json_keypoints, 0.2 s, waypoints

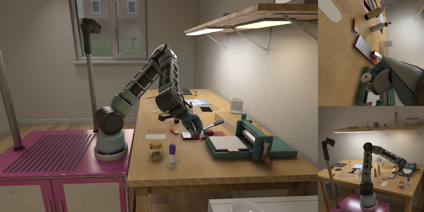R 682 -295 88, 43 -29 -85, 48 87 -6, 11, tips 12 28 104, 18 52 105, 3 51 105, -11 46 101, -23 48 92. Camera 488 -1070 469, 5 95 -30, 100 -5 0
{"arm": {"points": [630.8, -260.1, 190.4, 674.9, -308.9, 88.9, 690.0, -281.7, 87.1], "thumb": [12.4, 27.8, 104.2], "index": [17.7, 52.1, 105.1], "middle": [2.7, 51.0, 105.0], "ring": [-10.7, 46.1, 101.1], "little": [-23.5, 47.7, 91.7]}}

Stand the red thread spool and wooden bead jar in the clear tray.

{"arm": {"points": [631.6, -259.5, 205.0, 678.2, -304.0, 103.2, 688.1, -286.6, 102.2], "thumb": [13.8, 40.3, 100.0], "index": [17.3, 43.9, 102.4], "middle": [3.1, 46.9, 103.6], "ring": [-10.7, 45.9, 101.0], "little": [-23.4, 48.6, 91.7]}}
